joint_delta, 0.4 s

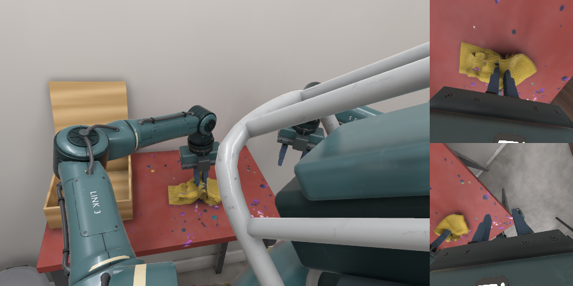R joints 101 39 -89 92 -82 97 -103, 492 -179 130, 1 0 -100, -40 -92 -1, 45. L joints 100 21 -104 80 104 -78 61, 522 67 47, 0 -8 -100, 8 -99 8, 10. Torso joints 274. Base. Camera -80 198 631, 79 -21 -58, -18 -98 11

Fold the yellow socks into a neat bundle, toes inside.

L510489569481564552488495 B500500500
